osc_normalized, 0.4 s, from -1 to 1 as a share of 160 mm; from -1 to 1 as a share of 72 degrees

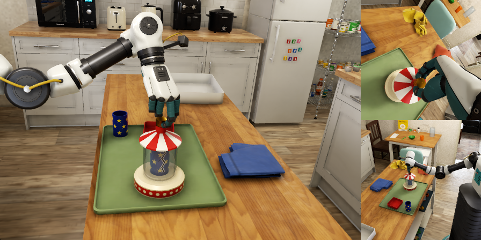R 525 -485 206, 2 17 -99, -11 -98 -17, 21, tips 16 29 124, 24 62 125, 7 67 125, -10 40 64, -21 39 58. Base. Camera 83 -1068 535, 59 69 -41, 77 -63 6

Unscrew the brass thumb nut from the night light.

[-0.019, -0.002, -0.009, 0.000, 0.000, 0.012, 0.84, 0.004, 0.057, -0.010, -0.006, -0.043, -0.003, 0.000, -0.025, -0.006, 0.000, 0.003, -0.009, 0.001, 0.003, -0.013, 0.000, 0.000, 0.000]
